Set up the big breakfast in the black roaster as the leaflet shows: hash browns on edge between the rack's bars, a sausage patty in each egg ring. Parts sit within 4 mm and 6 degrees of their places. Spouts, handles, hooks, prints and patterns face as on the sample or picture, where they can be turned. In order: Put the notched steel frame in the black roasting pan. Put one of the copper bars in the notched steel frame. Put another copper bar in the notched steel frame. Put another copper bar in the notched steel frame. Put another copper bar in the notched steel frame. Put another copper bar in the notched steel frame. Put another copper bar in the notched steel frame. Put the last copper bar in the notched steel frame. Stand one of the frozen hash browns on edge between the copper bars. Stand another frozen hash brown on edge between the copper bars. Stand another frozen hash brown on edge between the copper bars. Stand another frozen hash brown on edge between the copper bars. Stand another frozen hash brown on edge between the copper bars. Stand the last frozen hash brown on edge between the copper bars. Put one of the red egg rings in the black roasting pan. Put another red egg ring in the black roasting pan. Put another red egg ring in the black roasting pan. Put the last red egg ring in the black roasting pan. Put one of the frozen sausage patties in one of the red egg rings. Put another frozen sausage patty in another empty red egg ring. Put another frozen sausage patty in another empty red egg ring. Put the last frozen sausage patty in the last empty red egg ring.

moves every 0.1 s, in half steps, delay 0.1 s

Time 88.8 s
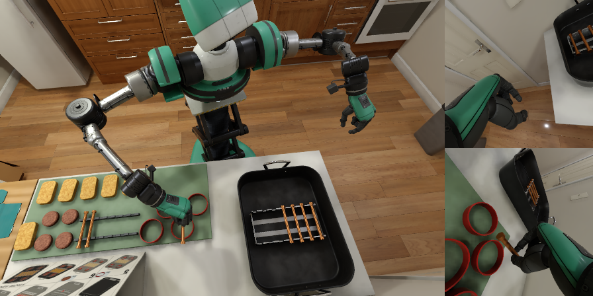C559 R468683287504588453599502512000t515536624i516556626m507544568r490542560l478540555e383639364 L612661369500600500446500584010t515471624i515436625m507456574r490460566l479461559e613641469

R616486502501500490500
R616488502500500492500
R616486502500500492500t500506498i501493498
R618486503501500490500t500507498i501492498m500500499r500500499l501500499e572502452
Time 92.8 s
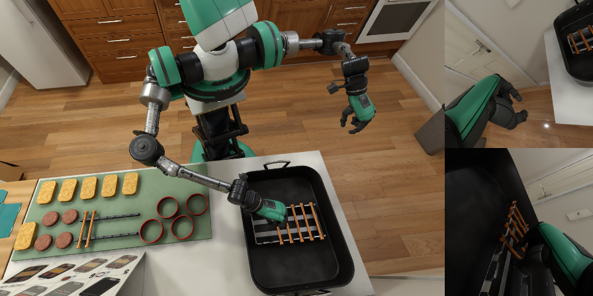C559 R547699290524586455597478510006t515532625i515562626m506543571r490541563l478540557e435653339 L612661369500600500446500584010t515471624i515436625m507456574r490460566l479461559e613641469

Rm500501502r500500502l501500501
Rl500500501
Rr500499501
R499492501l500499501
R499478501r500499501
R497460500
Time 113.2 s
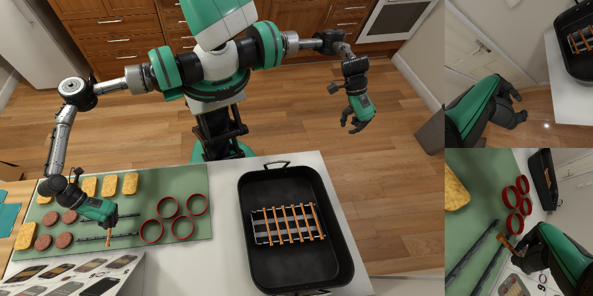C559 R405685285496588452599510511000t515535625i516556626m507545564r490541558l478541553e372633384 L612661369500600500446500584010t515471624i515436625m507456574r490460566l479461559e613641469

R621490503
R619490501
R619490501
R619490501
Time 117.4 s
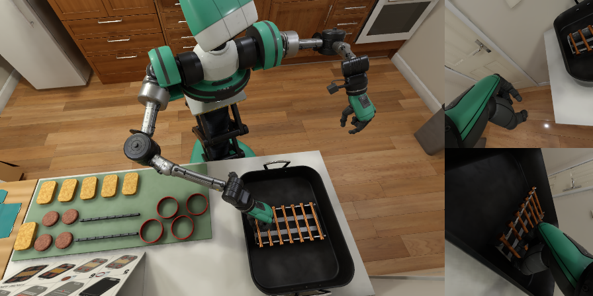C559 R530699288498588452599509512004t515532625i516558626m507545564r490541558l478541553e431652339 L612661369500600500446500584010t515471624i515436625m507456574r490460566l479461559e613641469

Rt500501500i499503500m500500504l500499502
Ri500501499m500499506r500498503l500500502
Rt500501500i500500499r500500502l500500502
Rm499499504r500500502
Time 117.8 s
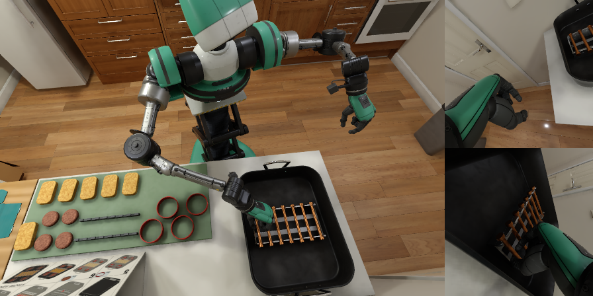C559 R530699288498588452599509512007t515531625i515562626m507544570r490540562l478540555e431652339 L612661369500600500446500584010t515471624i515436625m507456574r490460566l479461559e613641469

Rr500500502l500500502
Rr500500502
Ri500499500m500500501l500500502
Rr500501501l501500501
R500492500r500501501 Lt500507500i500493500
R500480500l501499501 Li500492500
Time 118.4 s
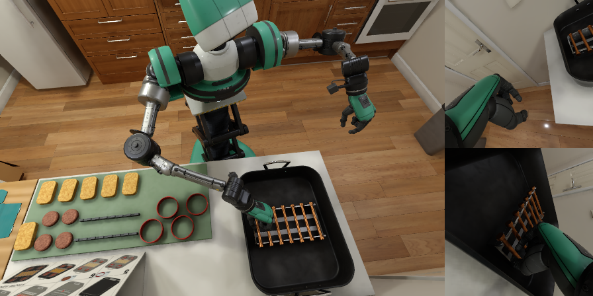C559 R530699288497588452599509512006t515532625i515562625m506543574r490540565l478540559e431652339 L612661369500600500446500584010t515472624i515435625m507456574r490460566l479461559e613641469

R499462499t500494500i499506500
R497448500500502500500t500489500i499512500
R493432499500504500500t500485500i500516500e494466495
R487422499501508499500t500483500i500517500
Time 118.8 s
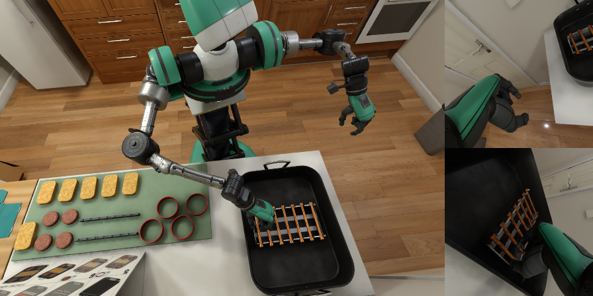C559 R530691288497588452599509511018t515524625i515570625m506543574r490540566l479539560e431650339 L612661369500600500446500584021t515478624i515428625m507456574r490460566l479461559e613641469

R479420497501512499500t500482500i500517500
R469430499504516498500t500482500i500517500
R457442497504516498500t500482500i500517500
R446458495503516497500t500487499
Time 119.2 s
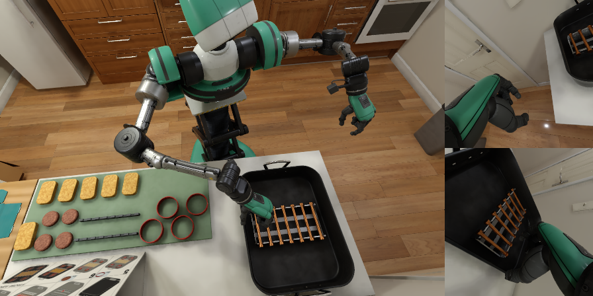C559 R525676288494588454600508503052t515501625i515593626m506543574r490540566l479539560e428643338 L612661369500600500446500584021t515478624i515428625m507456574r490460566l479461559e613641469

R436474494503518497500i500505499
R426490493503518497500
R417508494504520496500i500501500
R407522493504522496500e425500530
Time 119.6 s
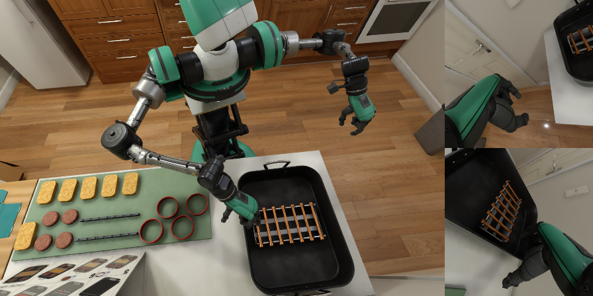C559 R512672286491589456599505491066t515491624i515602625m506543574r490540566l479539560e418642341 L612661369500600500446500584021t515478624i515428625m507456574r490460566l479461559e613641469

R399534493505526497500
R392540492505528497500
R389546492505528494500
R389546492505528494500
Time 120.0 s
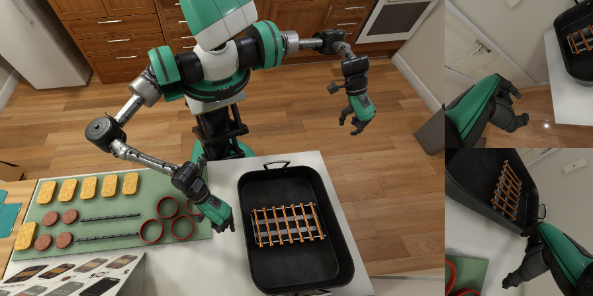C559 R491679285487591461596503473067t515491624i515602625m506543574r490540566l479539560e403642348 L612661369500600500446500584021t515478624i515428625m507456574r490460566l479461559e613641469

R395542492505526494500
R405538493505524497500
R423532493504520498500
R445524496501514499500
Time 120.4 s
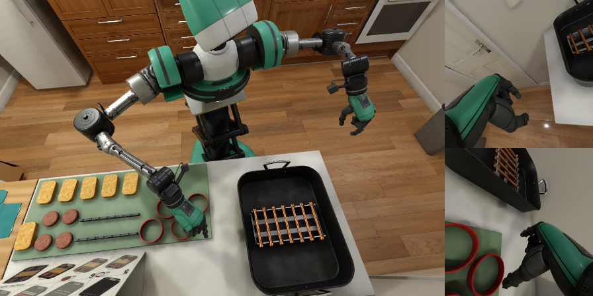C559 R470687283484593467590500457067t515491624i515602625m506543574r490540566l479539560e389643358 L612661369500600500446500584021t515478624i515428625m507456574r490460566l479461559e613641469

R467514498501508499500
hold
hold
hold
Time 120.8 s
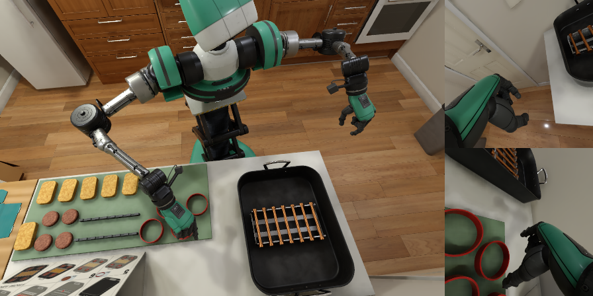C559 R464690283483593469588500452067t515491624i515602625m506543574r490540566l479539560e385642362 L612661369500600500446500584021t515478624i515428625m507456574r490460566l479461559e613641469

R500498500
B500499499
B499493490
B497482475
B494469457
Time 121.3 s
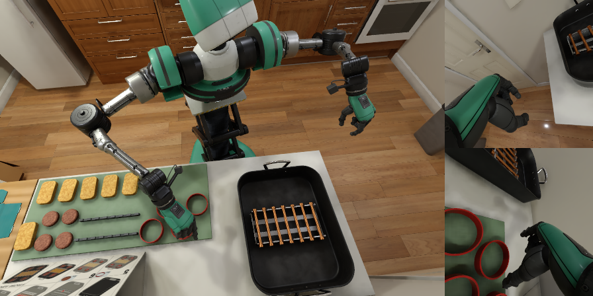C559 R463690283482593469587500452067t515491624i515602625m506543574r490540566l479539560e384642362 L612661368500600500446500584021t515478624i515428625m507456574r490460566l479461559e613641468

B491459443
B490454436
B490454437
B492460444
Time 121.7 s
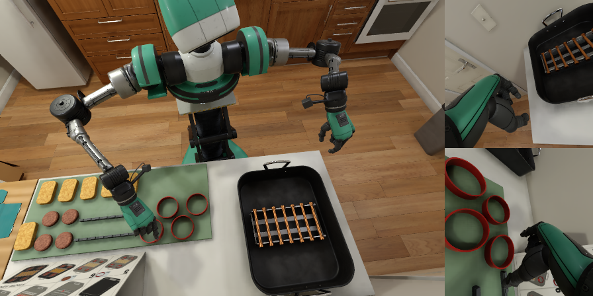C559 R425690285478593472580500439067t515491624i515602625m506543574r490540566l479539560e359642375 L584661347500600500459500591021t515478624i515428625m507456574r490460566l479461559e600641447

B494470457
B496483475
hold
hold
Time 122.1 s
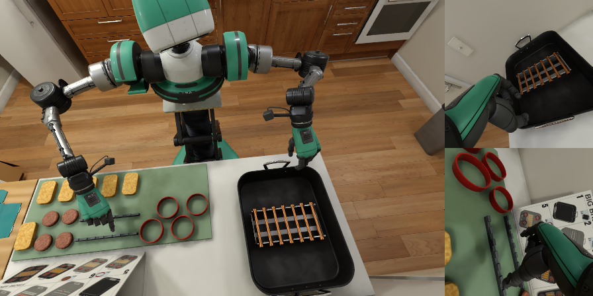C559 R391690292476594474571499430067t515491624i515602625m506543574r490540566l479539560e338642389 L557661334501600500471500596021t515478624i515428625m507456574r490460566l479461559e587641430

hold
hold
hold
hold
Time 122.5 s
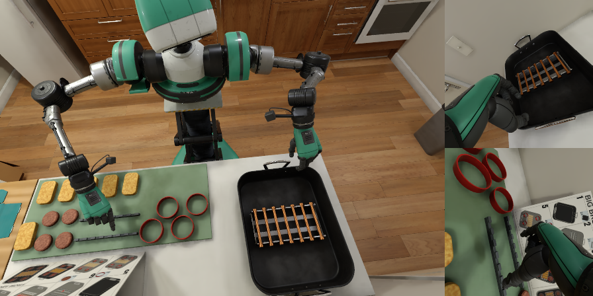C559 R393690292475593475571500430067t515491624i515602625m506543574r490540566l479539560e339642389 L559662334500600500471500596021t515478624i515428625m507456574r490460566l479461559e587641430

hold
hold
hold
hold
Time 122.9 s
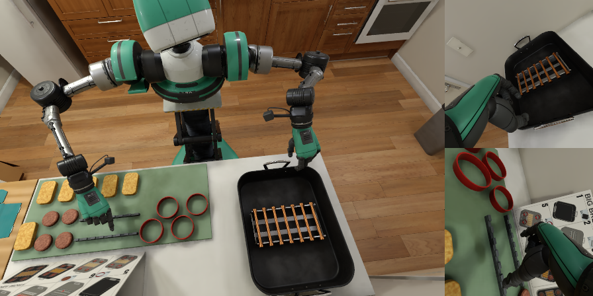C559 R392690292475593475571500430067t515491624i515602625m506543574r490540566l479539560e338642390 L558661334500600500471500596021t515478624i515428625m507456574r490460566l479461559e587641430

R486500498500502500500 L494498498497506500500
R473502495501506499500 L487498494496514499500
R450502490501512496500 L481496488491524498500
R430504486501516496500 L474496485489532498500
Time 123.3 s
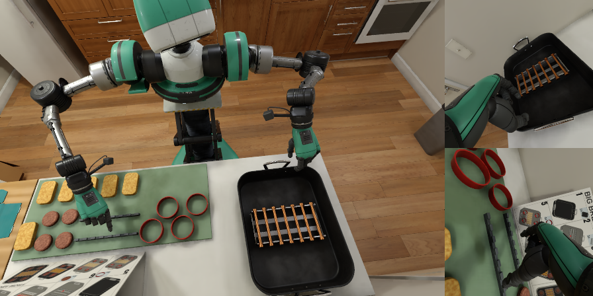C559 R390690292475594475570500429067t515491624i515602625m506543574r490540566l479539560e338642390 L557661333500600499475501597021t515478624i515428625m507456574r490460566l479461559e587641431

R410506481501522496500 L472494483489536498500
R398508479502524494500 L471494482489538498500
R393506479502526494500 L472496480489538498500
R392506477502526494500 L473496482487538499500
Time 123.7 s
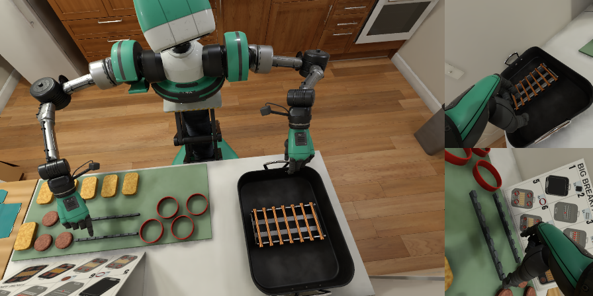C559 R373691288475595480560499420067t515491624i515602625m506543574r490540566l479539560e336641394 L552660330501600491498509600021t515478624i515428625m507456574r490460566l479461559e587641431

R392506477503526497500 L473496482487536499500
R391508478503524497500 L473494482487536499500
R391506478501524496500 L471496482489538498500
R392506477502526494500 L473496482489538498500
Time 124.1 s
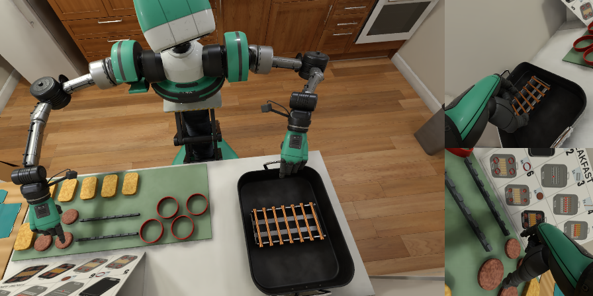C559 R352693284476596486545499411067t515491624i515602625m506543574r490540566l479539560e336642394 L547659326498598483524517596021t515478624i515428625m507456574r490460566l479461559e587642430

R392506477502526494500 L473496482487536497500
R394506478501526496500e514504469 L473494482486536498500
R403504480501522496500e516502466 L473494482487536499500
R418504484500520497500 L473494482487538499500
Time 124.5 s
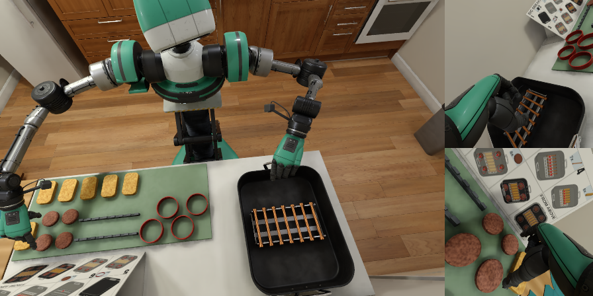C559 R330695279478597492528499404067t515491624i515602625m506543574r490540566l479539560e338643389 L541659321495597475548524584021t515478624i515428625m507456574r490460566l479461559e586648426

R438504488501514499500 L473498482489538498500
R460502491500510500500 L475496480489536498500
R480500496 L476496482489536498500
L475496483489536498500
